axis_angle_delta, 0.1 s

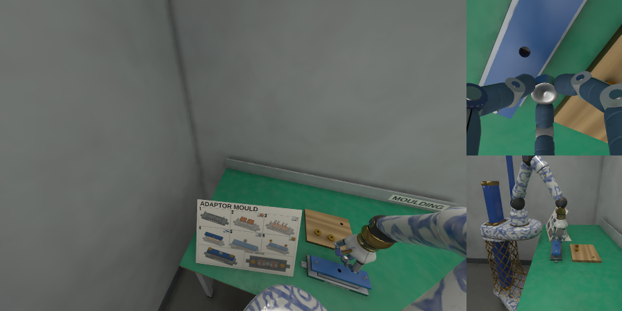R 418 -95 112, 1 0 -100, 98 19 1, 21, tips 0 -18 146, 16 10 146, -16 10 146. Base. Camera 15 192 812, 68 37 -63, 48 -88 0

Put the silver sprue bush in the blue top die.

position: -2.7 0.3 -0.5; rotation: 0.20 0.71 0.68 0.9; gripper: 0.6; thumb: 0.0 1.0 -0.5; index: -1.2 -0.7 -0.6; middle: 1.3 -0.8 -0.7
base: 0.0 0.0 0.0
